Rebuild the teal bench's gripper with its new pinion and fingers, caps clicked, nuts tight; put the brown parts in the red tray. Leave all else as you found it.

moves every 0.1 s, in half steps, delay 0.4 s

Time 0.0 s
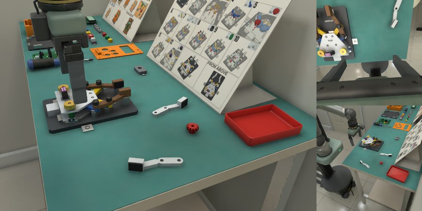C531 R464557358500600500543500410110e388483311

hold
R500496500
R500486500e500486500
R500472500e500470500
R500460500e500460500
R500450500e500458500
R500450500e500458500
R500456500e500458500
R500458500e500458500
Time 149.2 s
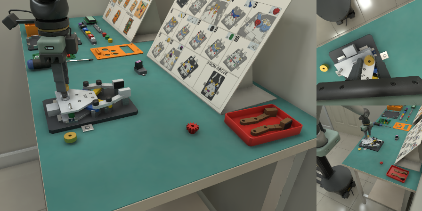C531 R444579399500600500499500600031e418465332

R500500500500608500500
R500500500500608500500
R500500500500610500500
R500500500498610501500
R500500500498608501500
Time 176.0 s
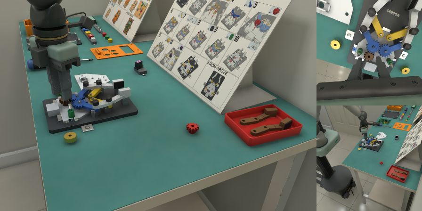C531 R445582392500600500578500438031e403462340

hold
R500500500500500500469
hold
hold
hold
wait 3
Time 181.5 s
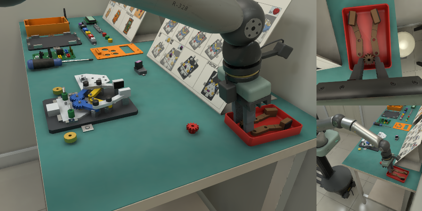C531 R548587374523597509536500407025e453507340

hold
hold
R500496500
R500488500
R496480497498498501500
R488472494497492504500
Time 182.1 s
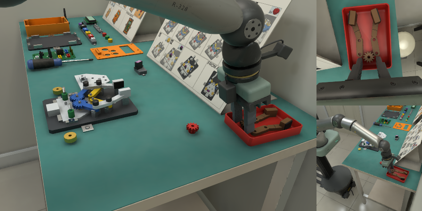C531 R548588374523597509536500407031e453507340

R466472489494482507500
R437482483488468512500
R414494487486456518503
R403502495486450522500
R411504500487456519500
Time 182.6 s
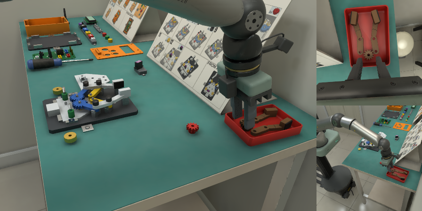C531 R547583374521597508538499408031e452505339

R435504504492468515500
R463502502495482509500
R487500500498492505500
R496500502499498503500
R500502500
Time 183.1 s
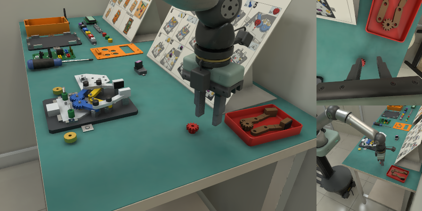C531 R526582371505600502570498429034e445492338

hold
R498504501500506500500
R496512502500516500500
R492520502500524500500
R492528502500526500500
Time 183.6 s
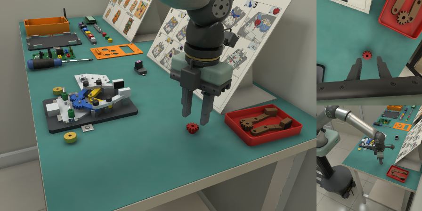C531 R521582372500600500576500435034e444491338

R495528503500520500500
R498520501
R500510500
R500504500
hold
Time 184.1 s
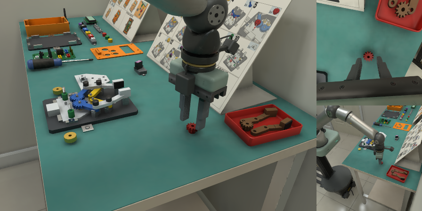C531 R520586372500600500565500424034e443491339

hold
R500500500500500500466
hold
hold
hold
hold
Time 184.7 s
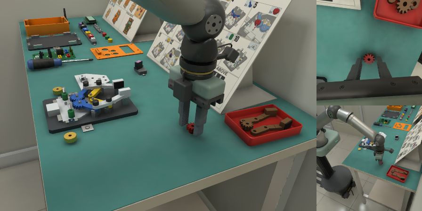C531 R519589372500600500562500422034e444492340

hold
R500492500
R500484500
R495470503
R485462505
R460460510500496500500
R434468516500494500500
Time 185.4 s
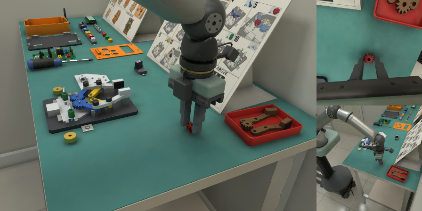C531 R519588372500600500562500422025e444492340

R410472520500492500500
R395476525498490501500
R389480528498490501500
R389484528500490500500
R388488526501490502500
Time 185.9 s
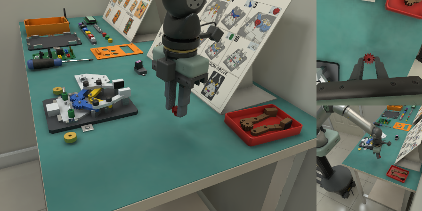C531 R508579375500600500564500424025e436483339

R388492526499490503500
R389496528498490501500
R389498528500490500500
R393500526500490500500
R403500524501492502500
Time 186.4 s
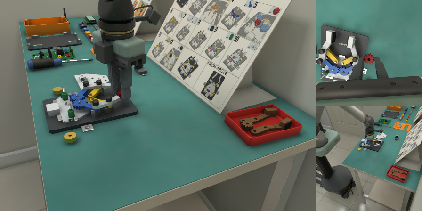C531 R481574382500600500571500429025e418468338

R425500520501494502500
R452500511
R478500506498498501500
hold
R500500500
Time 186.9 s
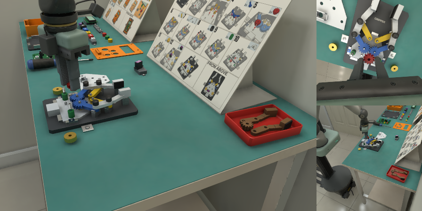C531 R449574390500600500577500437026e403460337

hold
hold
R500508500e497502508
R500518500
R501526502502500499500
R502532499
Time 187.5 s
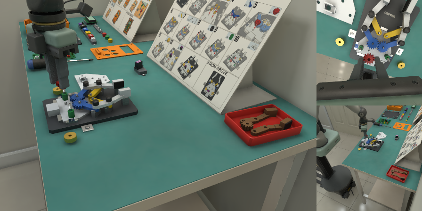C531 R445574391500600499578500438026e400459336

R500530500
R500524500
R500520500
R499518498
R500514500
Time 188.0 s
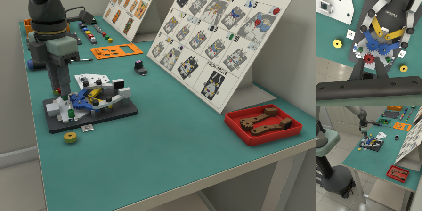C531 R445578391500600500578500437026e401461339

R500510500
hold
hold
hold
R500500500500500500510
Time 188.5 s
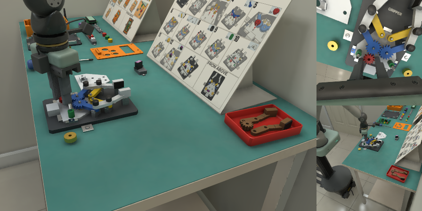C531 R445585391500600500578500438026e403463342

R500500500500500500505
hold
hold
R500498500
R500494500
R500484500
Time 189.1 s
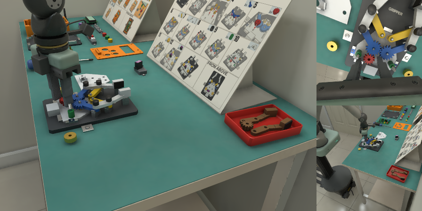C531 R445585391500600500578500438030e404463342

R501470502500498500500
R501464511500490500500
R501468526500478500500
R502480550500460500497
R503490576500440500500
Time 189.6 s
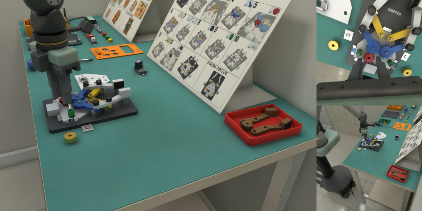C531 R445583391500600500578500438031e403462341

R503500591500426500500
R506508597500422500500
R505516595500422500500
R503526591500426500500
R503526576500438500500
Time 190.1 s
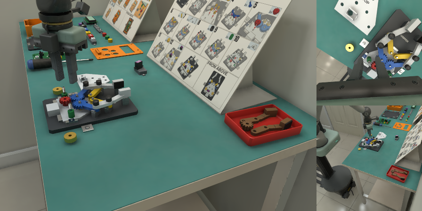C531 R446576405500600500596500471028e404463343

R503520554502456499500
R501510530502476499500
R501504511502490499500
R499502503
hold
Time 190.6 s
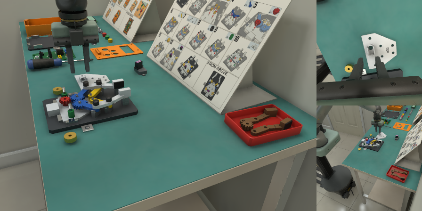C531 R447582428499600499593501536028e414477356

hold
R500508500500502500500
R500516500
R500526500
R500528500
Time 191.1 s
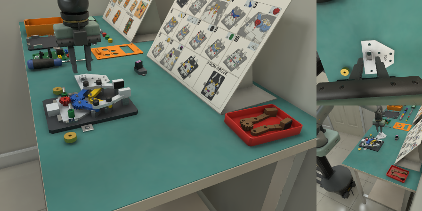C531 R447583431500600500590500543028e416480358

R500524500
R500516500
hold
hold
R500500500500500500472
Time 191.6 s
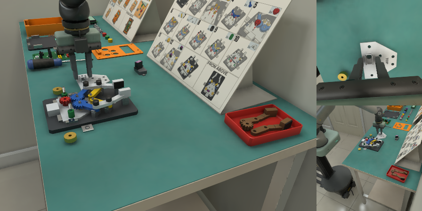C531 R447588431500600500590500543028e416482360

hold
hold
hold
hold
hold
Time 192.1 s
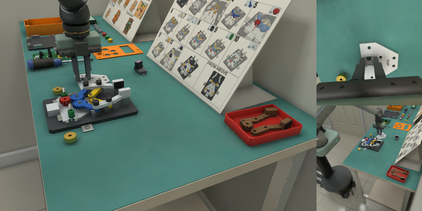C531 R447590431500600500590500543019e417483361

R500494500
R500484500
R500470500
R500460496
R500450482
R499448465
R499458443
R500474420
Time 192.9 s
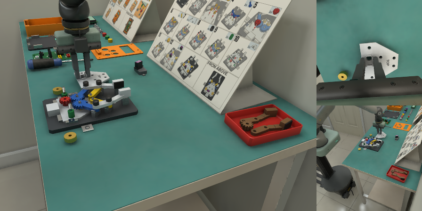C531 R447587431500600500590500543018e416481359

R500486407
R500494401
R498500402
R498500408
R499498432
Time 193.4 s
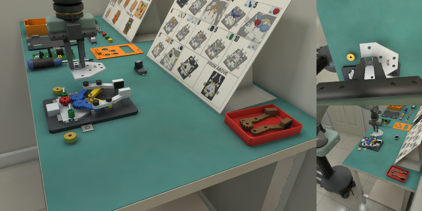C531 R447575418500600501590500543018e413470348

R500498458
R500500480
R501500493
hold
hold
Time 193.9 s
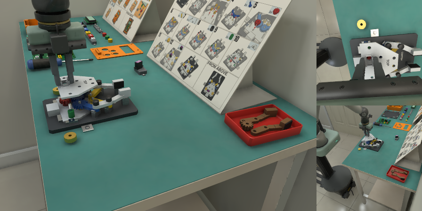C531 R447574394500600501590500543018e407461333

R501504502
R499508503
R500512500
R500512500
R500512500
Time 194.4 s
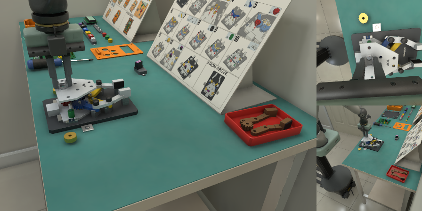C531 R447574391500600500590500543018e407460332

R500510500
R500508500
hold
R500502500
hold
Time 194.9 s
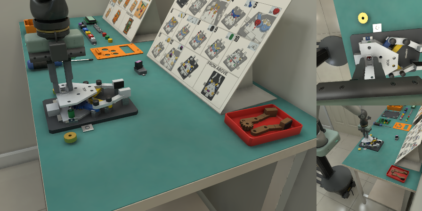C531 R447578391500600500590500543018e408461333

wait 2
R500504500
R500508500
R500512500
R500514500
R500512500
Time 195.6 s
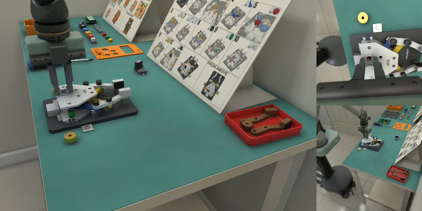C531 R447579391500600500590500543018e409461333

R500506500
R500502500
hold
hold
R500502500500500500510
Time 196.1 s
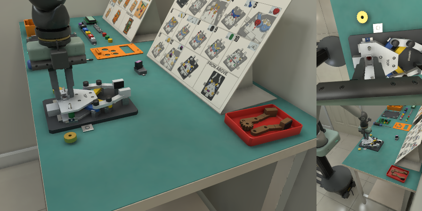C531 R447582391500600500590500543018e410462335

R500502500500500500509
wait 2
R500496500
R500490500
R499482503500496500500
R495476509500488500500
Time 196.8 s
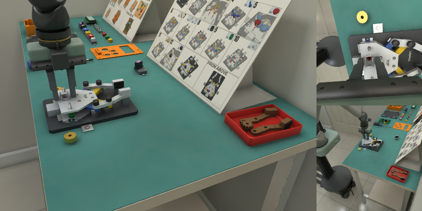C531 R447582391500600500590500543027e410463335

R488476521500470500505
R480484536500446500500e496502511
R472492549498426501500
R467498557500414500500
R467508556500412500500
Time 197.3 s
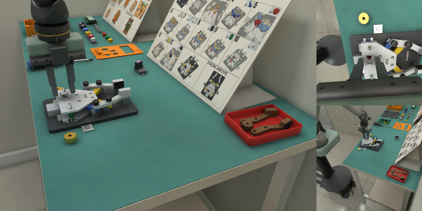C531 R446579392500600500589500546027e409461334

R468518555500416500500
R473524546500432500500
R482528528502456499500
R490520516502476499500
R496510506
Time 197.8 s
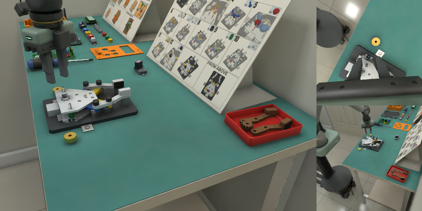C531 R440576404500600500546500589032e411464338

hold
hold
R502508499
R502516499
R499526498
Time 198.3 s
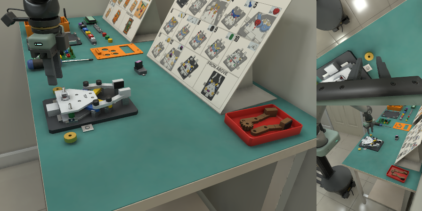C531 R435582413500600500501500600032e415469343

R499530498
R500524500
R500514500
R500506500501498502500
hold
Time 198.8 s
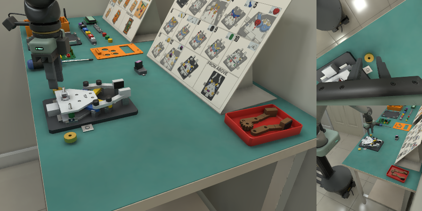C531 R435586412500600500502500600032e416470344

R501498502500500500500
R500498500500502500468
R500500500
R500500500500500500500
hold
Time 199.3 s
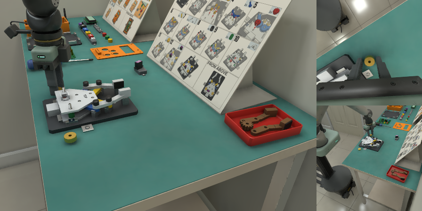C531 R435589412500600500501500600032e418472346

hold
hold
R500492500
R502482499
R503464496500494500500
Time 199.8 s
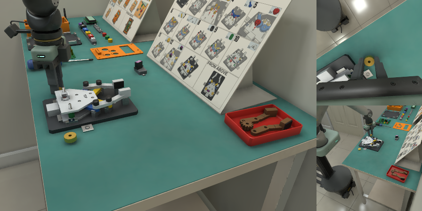C531 R435589412500600500501500600023e417472346

R504450494500484500500
R510444484500464500500
R518450474500442500500
R524466467500422500500
R525482464500412500500
R527492463498410501500
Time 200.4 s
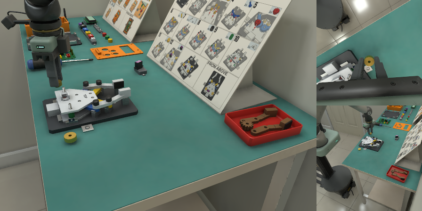C531 R435582412500600500496500600023e416469342

R525496464500416500500
R518498474500436500500
R510498484500460500500
R504500494500482500500
R503500496
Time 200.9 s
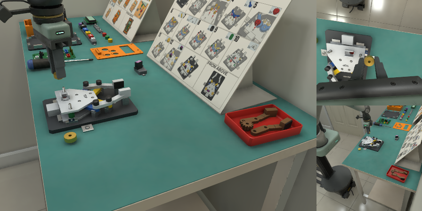C531 R441574403500600500431500572023e420466330

hold
R500500500500500500500
hold
R498506501
R498510501
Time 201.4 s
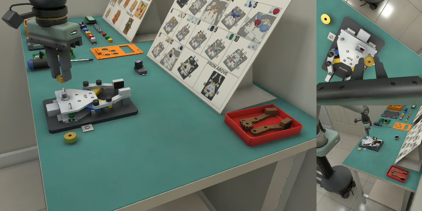C531 R444573399500600500411500545023e423466325

R500516500
R500518500500498500500
R500518500
R500514500
R500510500
R500508500
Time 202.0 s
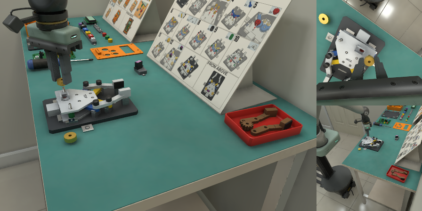C531 R444575399500600500411500545023e423467326

hold
hold
R500502500500546500500
R500502500500592500500
R498502501500608500500
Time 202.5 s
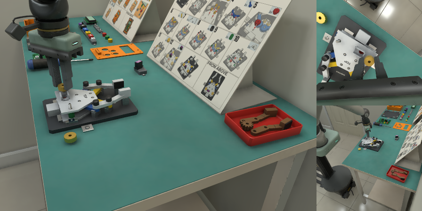C531 R444579399500600500410500544023e425468327

R500502500500610500500
R500502500500610500500
R500502500500608500500
R500502500500608500500
R500502500500608500500
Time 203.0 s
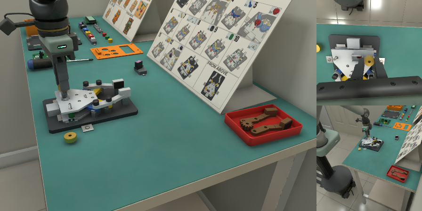C531 R444579399500600500446500584023e420466330

R500502500500610500500
R500502500500610500500
R500502500500608500500
R500502500500608500500
R500502500500608500500
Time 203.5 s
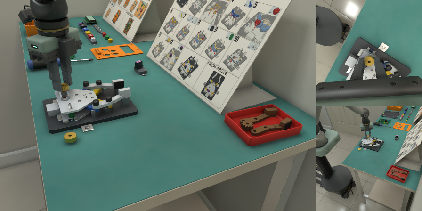C531 R444579399500600500554500584023e413464335

R500502500500608500500
R500502500500608500500
R500502500500608500500
R500502500500610500500
R500502500500610500500
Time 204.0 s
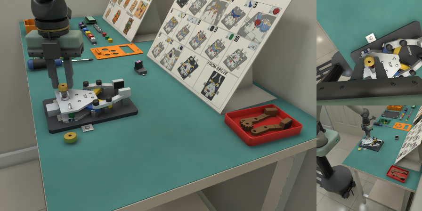C531 R444579399500600500600500496023e407463339

R500502500500608500500
R500502500500608500500
R500502500500608500500
R500502500500608500500
R500502500500610500500
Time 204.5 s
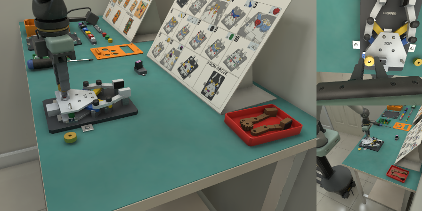C531 R444579399500600500547500412023e401463344

R498502501500610500500
R498502501500608500500
R498502501500608500500
R498502501500608500500e470508525
R498502501500608500500
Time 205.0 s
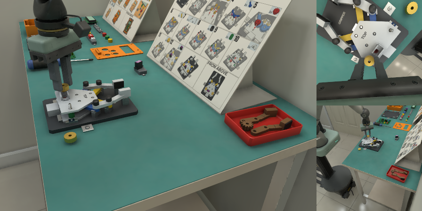C531 R444579399500600500448500415023e395463348

R498502501500608500500
R498502501500608500500
R498502501500608500500
R500502500500602500500
R500502500500562500500
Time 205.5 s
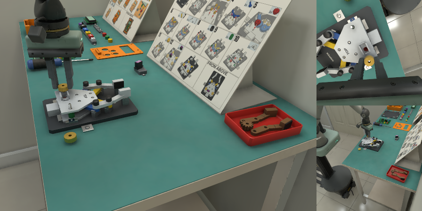C531 R444579399500600500400500501023e388465354

R500502500500522500500
hold
hold
R500502500500498500510
R500502500500498500508
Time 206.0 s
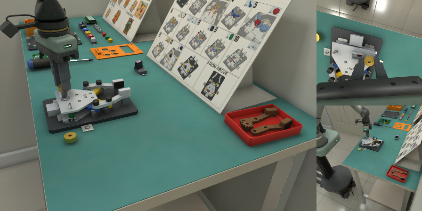C531 R444579399500600500431500572023e382468359

hold
R500500500
R500500500500492500500
R500500500500454500500
R500500500500414500500
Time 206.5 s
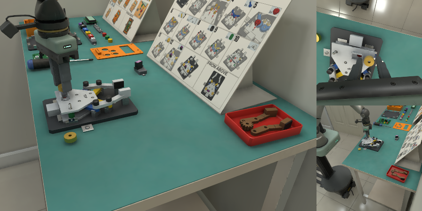C531 R444579399500600500431500572031e382468360

R501500502500396500500
R501500502500392500500
R500500500500390500500
R500498500500392500500
R500498500500392500500
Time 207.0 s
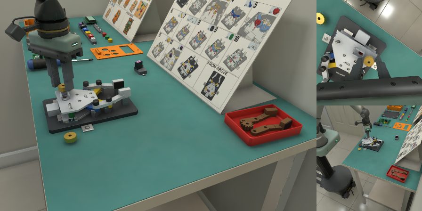C531 R444579399500600500407500536031e384467357

R500500500500392500500
R500500500501392502500
R500500500501392502500
R502500499500392500500
R500500500500392500500
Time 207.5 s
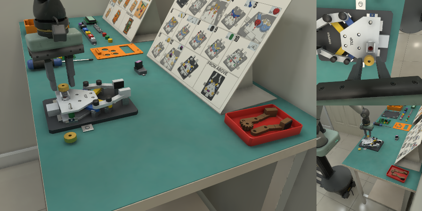C531 R444579399501600500416500446031e391464351

R500500500500392500500
R500500500500392500500
R498500501500390500500
R500500500500392500500
R500500500500392500500
